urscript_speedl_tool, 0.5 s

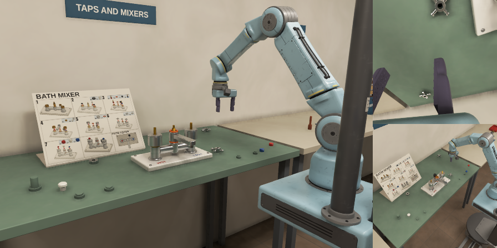R 147 209 1282, -1 100 0, -91 -1 -42, 62. Base. Camera 397, 0 21 98, 100 -1 0

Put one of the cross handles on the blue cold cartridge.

speedl(in_tool([0.000, 0.000, 0.000, 0.00, 0.00, 0.00]), a=5)
rq_move(34)
set_base([-0.001, -0.131, 0.004])
